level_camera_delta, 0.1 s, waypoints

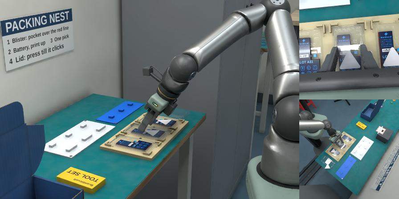R -5 488 1132, -46 86 22, 43 0 90, 44. Camera 527, 0 34 94, 100 -1 0

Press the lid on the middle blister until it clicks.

R500506500500500500500
